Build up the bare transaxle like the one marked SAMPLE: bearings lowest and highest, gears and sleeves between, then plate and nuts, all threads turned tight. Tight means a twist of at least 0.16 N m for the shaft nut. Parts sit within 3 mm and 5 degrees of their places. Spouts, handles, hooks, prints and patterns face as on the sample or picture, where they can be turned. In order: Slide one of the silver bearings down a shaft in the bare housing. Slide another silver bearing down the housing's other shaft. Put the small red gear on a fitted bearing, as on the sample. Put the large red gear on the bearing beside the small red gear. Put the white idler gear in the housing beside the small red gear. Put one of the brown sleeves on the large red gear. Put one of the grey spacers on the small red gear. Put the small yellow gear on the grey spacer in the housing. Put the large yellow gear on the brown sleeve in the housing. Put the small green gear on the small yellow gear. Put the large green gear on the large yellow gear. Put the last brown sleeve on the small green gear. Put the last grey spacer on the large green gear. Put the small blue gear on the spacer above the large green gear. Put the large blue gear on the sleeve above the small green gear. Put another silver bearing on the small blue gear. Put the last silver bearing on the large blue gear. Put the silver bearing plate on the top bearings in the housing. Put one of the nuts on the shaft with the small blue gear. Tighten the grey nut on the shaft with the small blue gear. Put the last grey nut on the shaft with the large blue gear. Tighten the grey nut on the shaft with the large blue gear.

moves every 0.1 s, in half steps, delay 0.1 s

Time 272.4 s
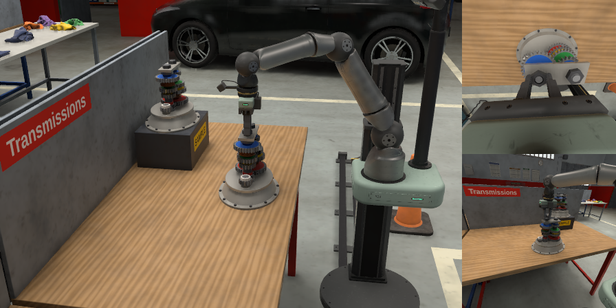C524 R512664661500600500522500598029e592601703

R497502500500610500500e503498484
R497502500500610500500
R497502500500610500500
R497502500500610500500
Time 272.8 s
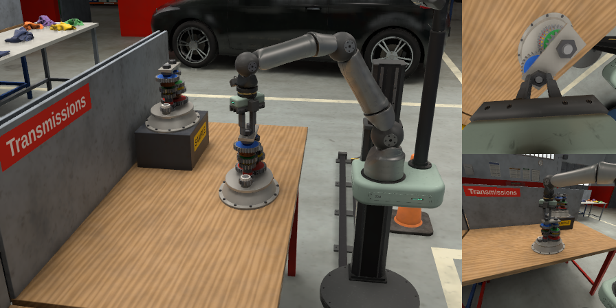C524 R512664661500600500587500549029e594600699

R499502502500608500500e505498488
R499502502500608500500
R499502502500610500500
R500502500500610500500
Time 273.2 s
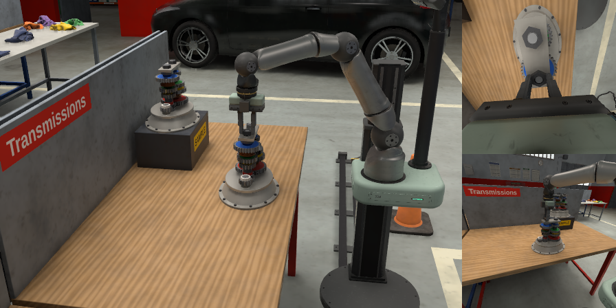C524 R512664661500600500595500468029e595600696

R500502500500602500500e503500490
R500502500500562500500
R500502500500520500500
hold
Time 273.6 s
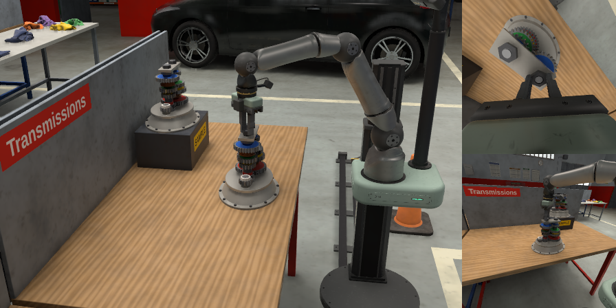C524 R512664661500600500560500420029e596600693

R500502500500500500500
R500502500500500500512
hold
hold
hold
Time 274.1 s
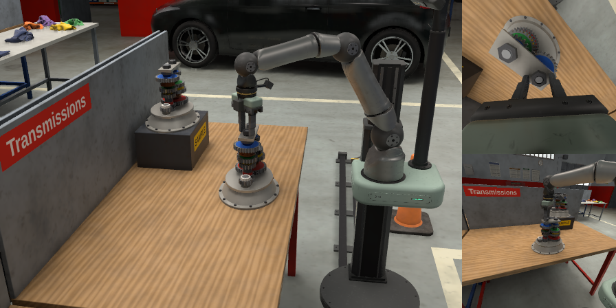C524 R512664661500600500560500420041e596600693

R500500500500492500500
R500500500500454500500
R500500500500412500500
R500500500500394500500
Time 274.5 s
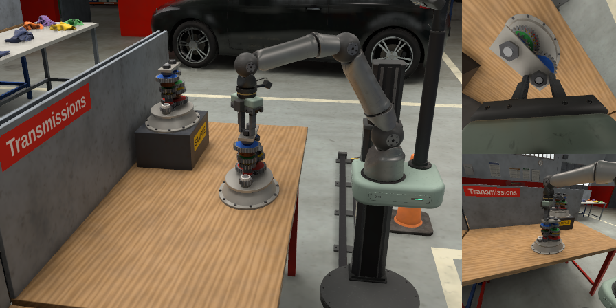C524 R512664661500600500572500430041e596600694

R500500500500390500500e493502518
R500500500500392500500
R500500500500392500500
R501500498500390500500e492504519
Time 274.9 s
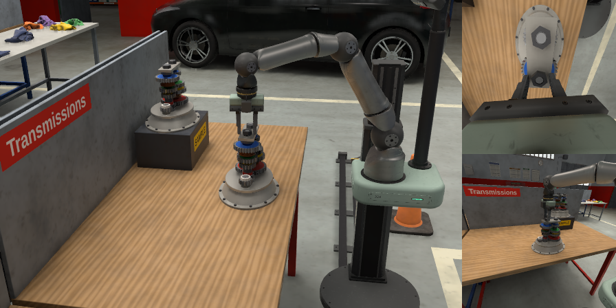C524 R512664661500600500600500505041e595600697

R500500500500390500500
R499500502498392499500
R501500498498392499500
R500502500500392500500e492504519
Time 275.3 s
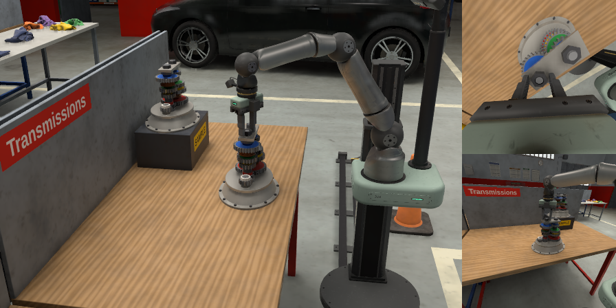C524 R512664661500600500563500578041e593601701

R500500500500392500500
R499500502500390500500
R500500500500390500500e489508522
R500500500500392500500
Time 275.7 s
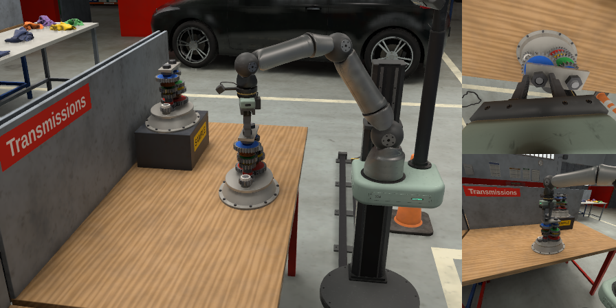C524 R512664661500600500484500599041e591602705

R499502502500392500500
R501500498500390500500e487510521
R500500500500392500500
R499500502500392500500
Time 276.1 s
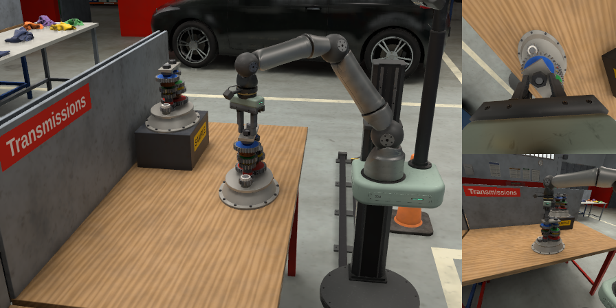C524 R512664661500600500416500554041e588604709

R501500498500390500500e484516525
R500500500500392500500
R499500502500392500500
R501500498500392500500e481520526
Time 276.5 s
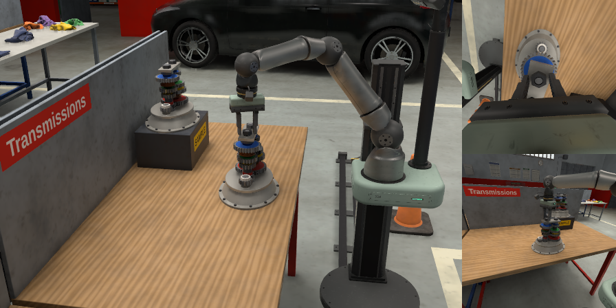C524 R512664661500600500403500474041e585607715

R500502500500392500500
R499500502500390500500
R500500500500392500500
R500500500500392500500e475528523
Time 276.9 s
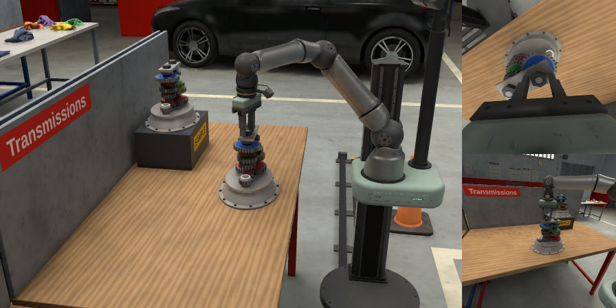C524 R512664661500600500455500411041e581612720

R500502500500392500500
R500502500498392499500
R501500498500398500500
R500500500500436500500
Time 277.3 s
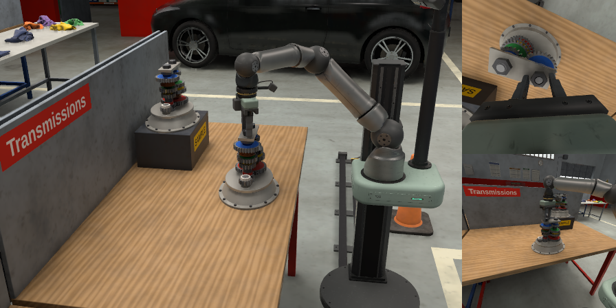C524 R512665661500600500536500407041e576618724

hold
hold
R500500500500500500460
hold
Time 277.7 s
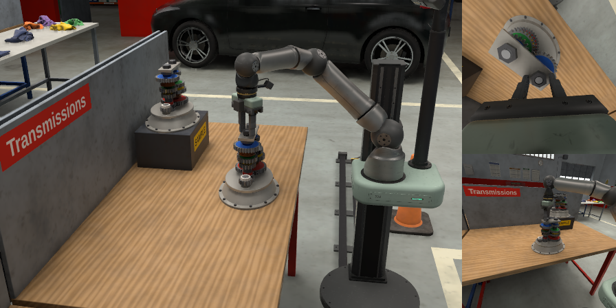C524 R512665661500600500560500420041e574619725

hold
hold
R500500500500508500500
R500500500500548500500e505492494
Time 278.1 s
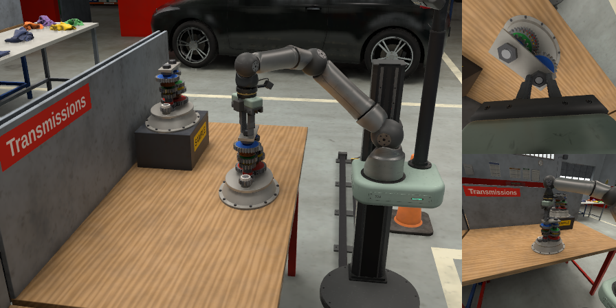C524 R512664661500600500561500420029e574619725

R500500500500588500500
R500500500500606500500
R500500500500608500500
R500500500500608500500e520478480
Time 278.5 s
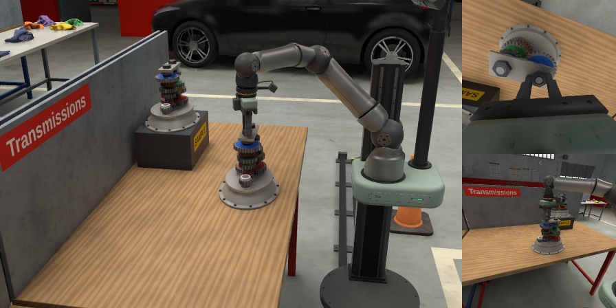C524 R512665661500600500509500400029e577615723

R501500498500610500500
R501500498500608500500
R501500498500608500500e517480477
R500500497500608500500
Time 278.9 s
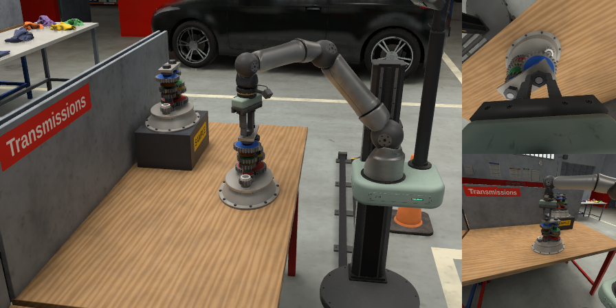C524 R512665661500600500432500427029e583610718

R500500497500608500500
R500500497500610500500
R500500497500610500500e513486479
R498500499500608500500
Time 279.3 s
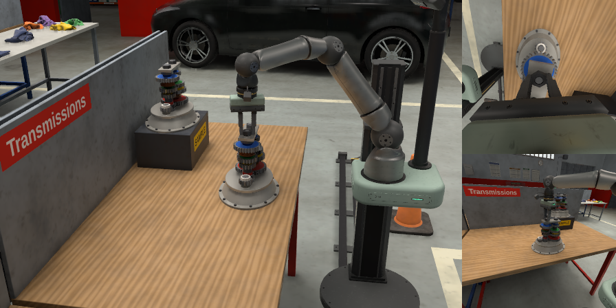C524 R512665661500600500400500502029e587606712

R498500499500608500500
R498500499500608500500
R498500499500610500500e508492481
R498500499500610500500
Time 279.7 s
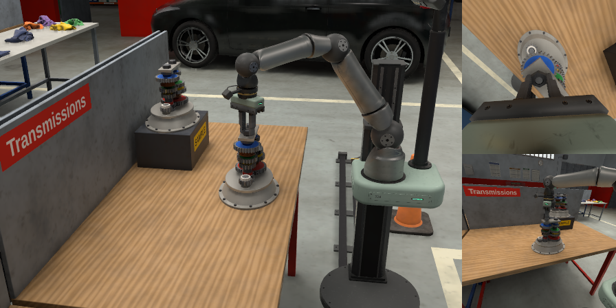C524 R512665661500600500434500575029e590603707

R498500499500608500500
R498500499500608500500
R498500499500608500500e506498484
R498500499500610500500
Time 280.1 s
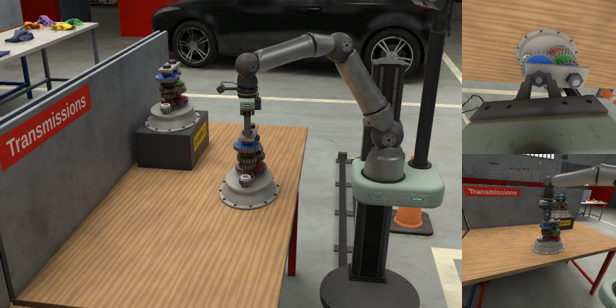C524 R512665661500600500512500599029e592601703

R497500500500610500500
R497500500500608500500
R497500500500608500500e505496488
R498500499500610500500
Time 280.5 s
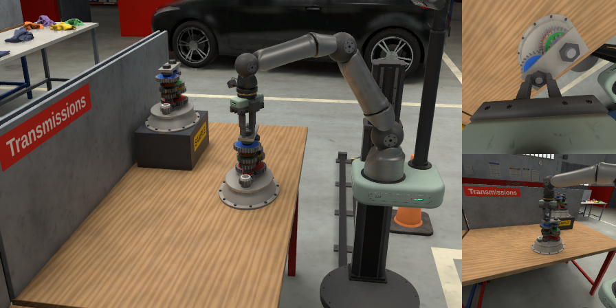C524 R512665661500600500582500558029e594601699

R500500500500608500500
R500500500500608500500
R500500500500608500500e503500487
R500500500500608500500
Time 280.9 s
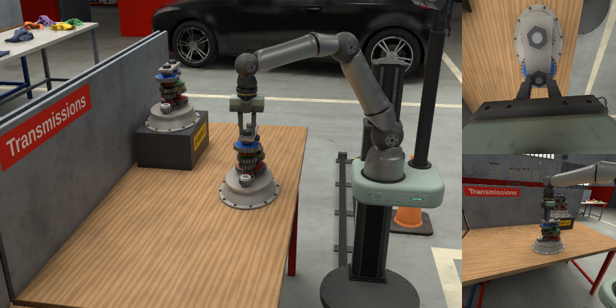C524 R512665661500600500597500478029e595600695

R500500500500602500500
R500500500500564500500
hold
hold
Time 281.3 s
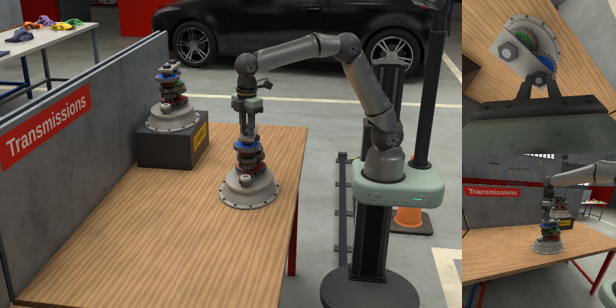C524 R512665661500600500561500421029e596600693

R500500500500500500500
hold
R500500500500500500512
hold
hold
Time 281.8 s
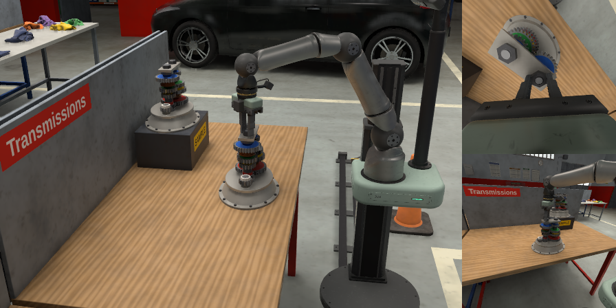C524 R512665661500600500560500420041e596600693

hold
R500500500500492500500
R500500500500454500500
R500500500500412500500e491502516
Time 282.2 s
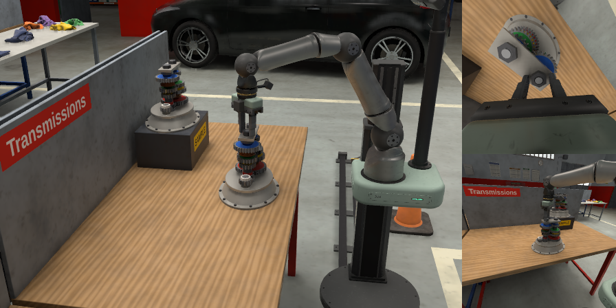C524 R512665661500600500566500425041e596600693

R500500500500394500500
R499500502500392500500
R501500498500392500500
R500500500500390500500e492504519
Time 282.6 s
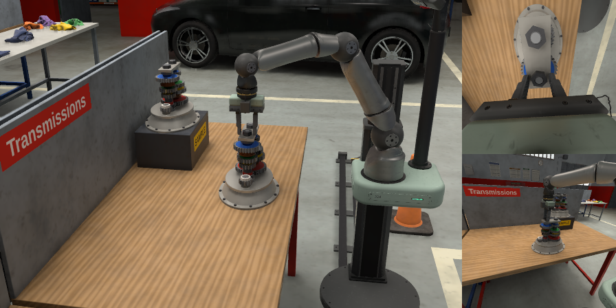C524 R512665661500600500600500495041e595600696

R500500500500390500500
R499500502500392500500
R501500498500392500500
R500500500500392500500e490506521
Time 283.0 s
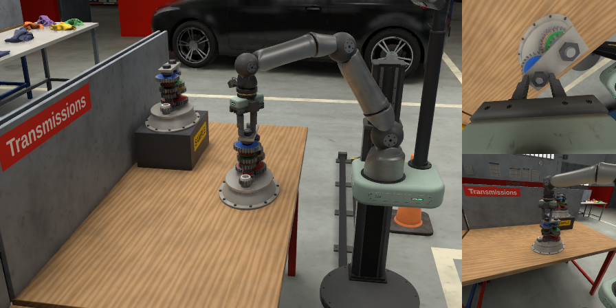C524 R512665661500600500571500571041e594601700

R500500500500392500500
R499500502500390500500
R500500500501390498500
R500500500500392500500e486508522
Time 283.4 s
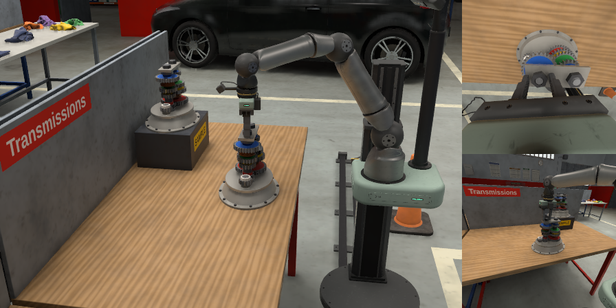C524 R512665661500600500495500600041e592602704

R500500500500392500500
R502502501500392500500
R501502498500390500500
R500500500500390500500e484514525
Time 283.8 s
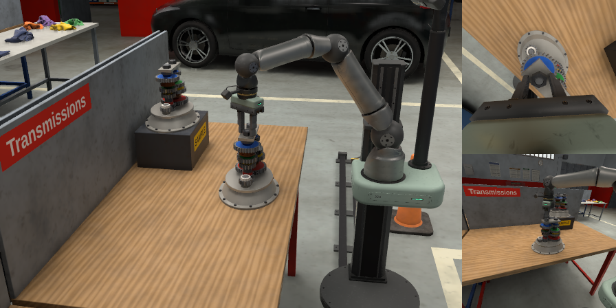C524 R512665661500600500422500563041e589603708

R499500502500392500500
R499500502500392500500
R501500498500390500500e482516524
R500500500500390500500
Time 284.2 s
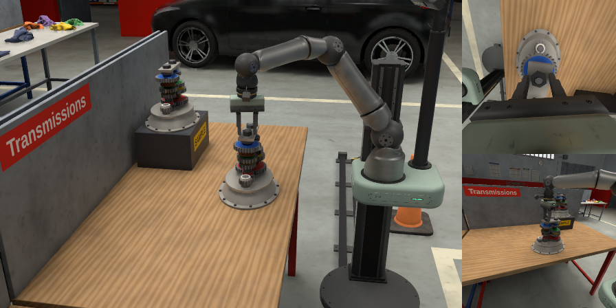C524 R512665661500600500401500484041e586606713

R499500502500392500500
R501500498500392500500e478522523
R500500500500392500500
R499500502500392500500
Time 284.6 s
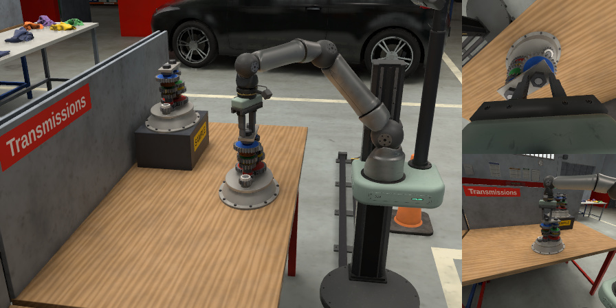C524 R512665661500600500446500416041e582611718

R501500498500390500500e476526522
R500502500500392500500
R499502502500392500500
R501500498500398500500
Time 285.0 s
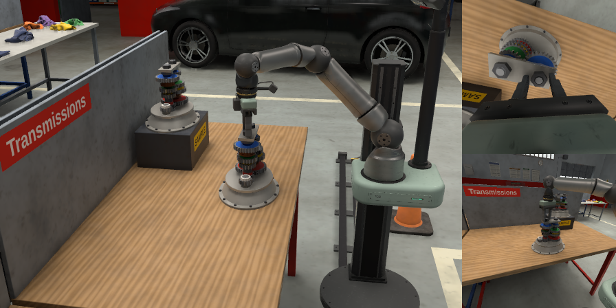C524 R512665661500600500526500403041e577616723

R500500500500436500500
hold
hold
R500500500500500500460
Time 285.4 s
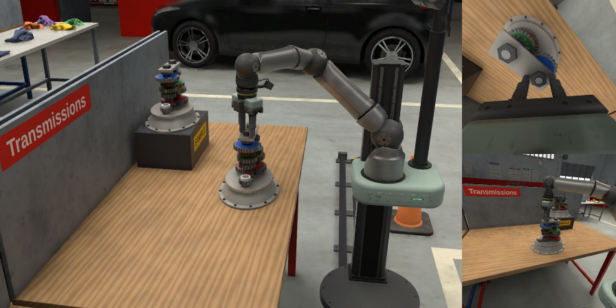C524 R512665661500600500560500420041e574619725

hold
hold
hold
R500500500500504500500
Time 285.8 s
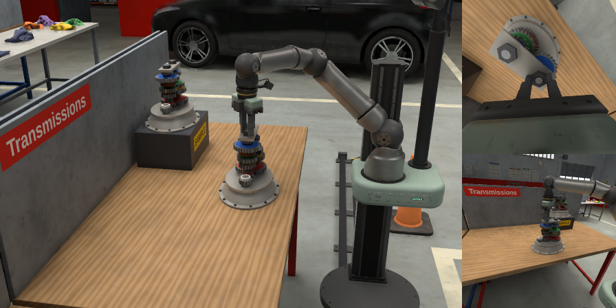C524 R512665661500600500561500420029e574619725

R500500500500516500500e498502499
R500500500500530500500
R500500500500536500500
R500500500500536500500
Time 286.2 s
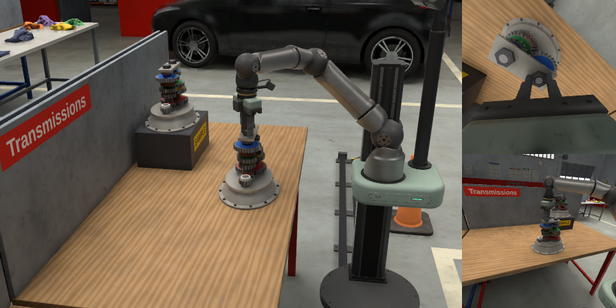C524 R512665661500600500547500412029e575619725

R500500500500536500500
R500500500500542500500
R500500500500566500500
R500500500500594500500e516480485
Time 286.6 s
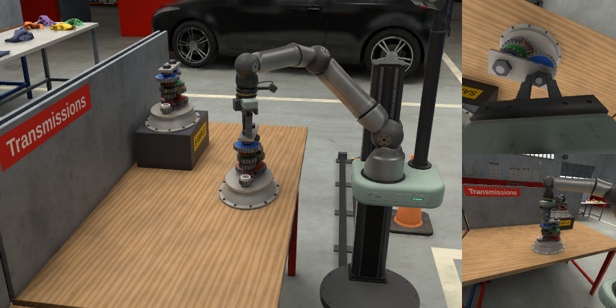C524 R512665661500600500516500401029e577616723

R500500500500606500500
R500500500500608500500
R500500500500610500500
R498500499500610500500e518480479
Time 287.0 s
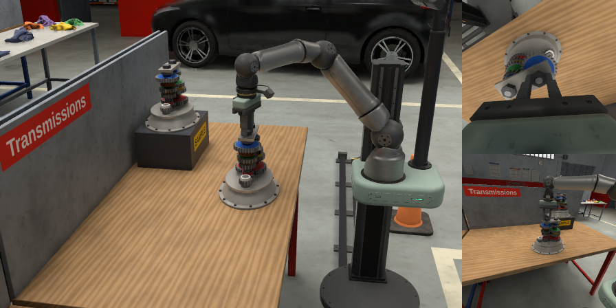C524 R512665661500600500440500420029e581611719

R500500497500608500500
R498500499500608500500
R498500499500608500500e515486479
R498500499500608500500
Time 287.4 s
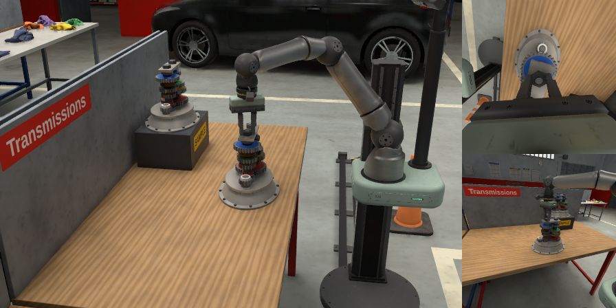C524 R512665661500600500400500491029e586607714

R498500499500608500500
R498500499500610500500
R498500499500610500500e511492481
R498500499500608500500
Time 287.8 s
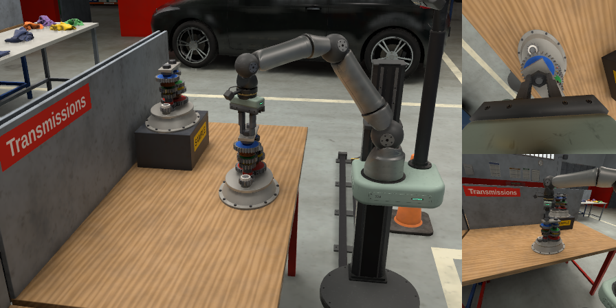C524 R512665661500600500427500569029e589604709

R498500499500608500500
R498500499500608500500
R498500499500608500500e506496484
R498500499501608498500
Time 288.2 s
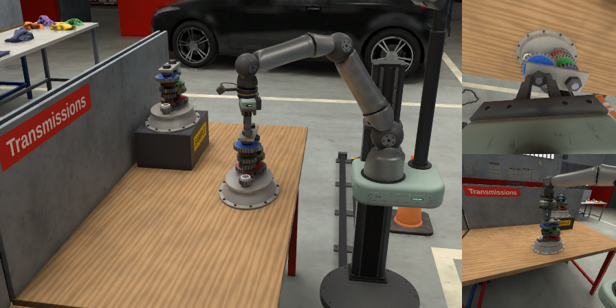C524 R512665661500600500502500600029e592602704

R498500499500610500500
R498500499500610500500
R498500499501608498500e503496487
R498500499500608500500
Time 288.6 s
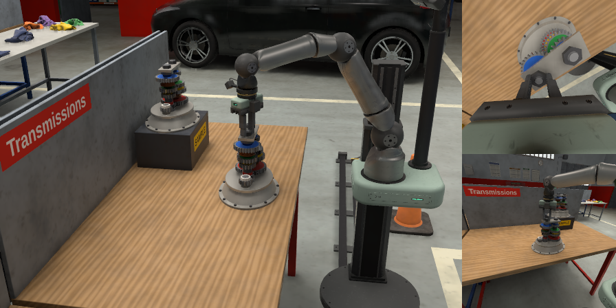C524 R512665661500600500576500565029e594601700

R498500499500608500500
R500500500501610498500
R500500500501610498500e503500487
R500500500501604498500
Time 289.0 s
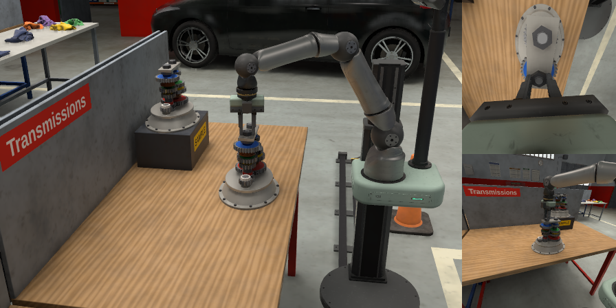C524 R512665661500600500599500487029e595600696

R500500500501576498500
R500500500500550500500
R500500500500538500500
R500500500501536498500
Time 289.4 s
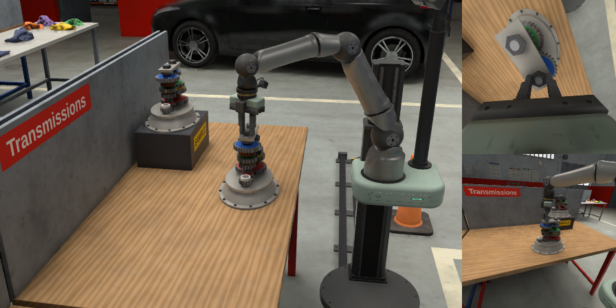C524 R512665661500600500579500439029e596599694

R500500500500536500500
R500500500500534500500
R500500500501520498500
hold
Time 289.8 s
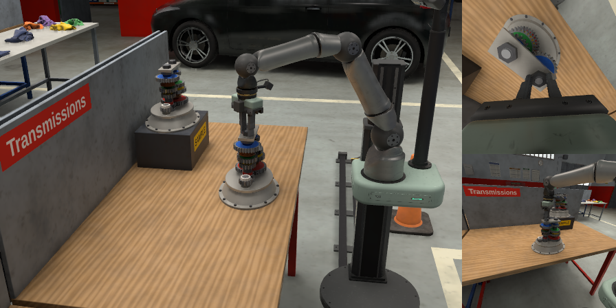C524 R512665661500600500561500421029e597599693

hold
R500500500500500500512
hold
hold
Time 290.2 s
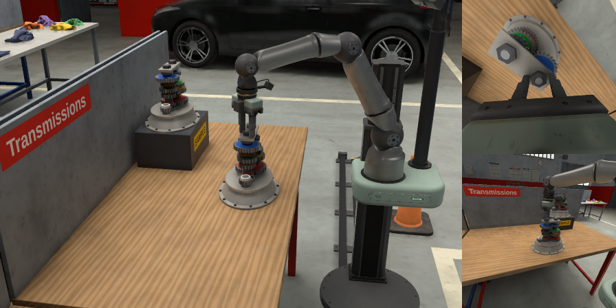C524 R512665661500600500560500420041e597599693

hold
R500500500501492498500
R500500500500454500500e492504512
R500500500500412500500
R500500500500394500500
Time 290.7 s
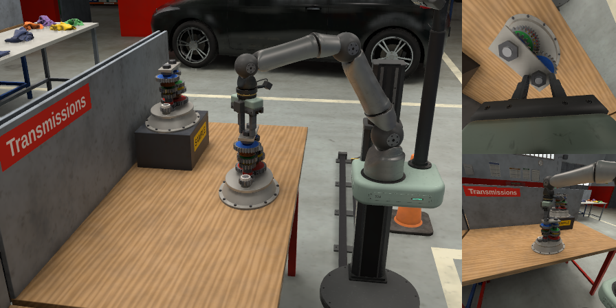C524 R512665661500600500572500430041e596600694

R500500497500392500500
R500500500498392499500
R500500503500392500500e490504521
R500502500500390500500
